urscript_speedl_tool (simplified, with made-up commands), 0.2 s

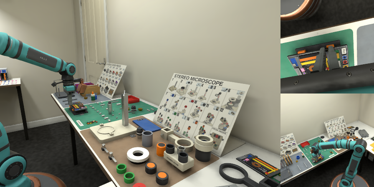R -464 348 1124, -1 100 0, -57 0 83, 9. Base. Camera 1182, 0 24 97, 100 0 0

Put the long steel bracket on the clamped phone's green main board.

speedl(in_tool([0.000, 0.000, 0.009, 0.00, 0.00, 0.00]), a=5)
rq_move(245)
set_base([0.000, 0.000, 0.00])
